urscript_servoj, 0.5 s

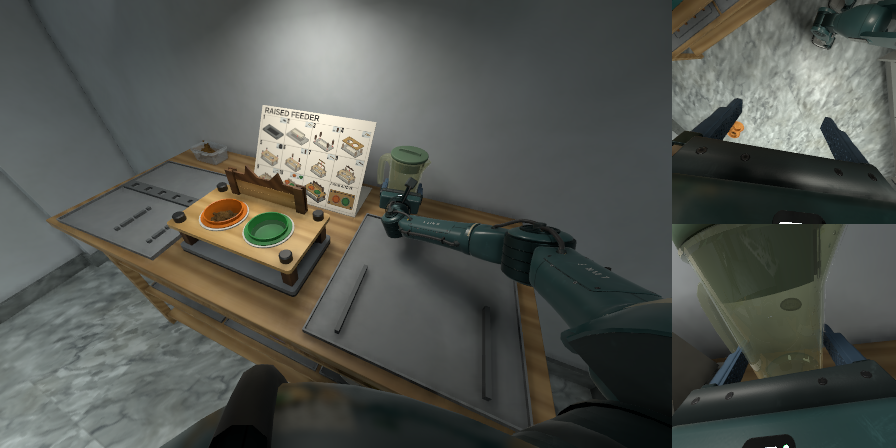R joints 58 36 -84 59 -28 -60 -64, 703 -407 96, 84 -54 -5, -54 -84 1, 93. L joints 105 104 -77 131 106 -112 130, 243 414 274, 1 0 -100, -98 -18 -1, 110. Torso joints 397. Base. Head -15 42. Camera 110 -22 532, 72 -20 -67, -26 -96 0
servoj([1.0139, 0.6257, -1.4686, 1.0311, -0.4834, -1.0395, -1.1164]) # right
rq_move(38) # right
servoj([1.8293, 1.8201, -1.3501, 2.2945, 1.8433, -1.9564, 2.2692]) # left
rq_move(0) # left
set_torso([0.397])
set_base([0.000, 0.000, 0.0000])
set_head([-0.2654, 0.7317])

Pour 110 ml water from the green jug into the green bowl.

servoj([0.9983, 0.6054, -1.4719, 0.9926, -0.5065, -1.0314, -1.0861]) # right
rq_move(61) # right
servoj([1.8296, 1.8216, -1.3501, 2.2951, 1.8432, -1.9562, 2.2682]) # left
set_head([-0.2677, 0.7324])
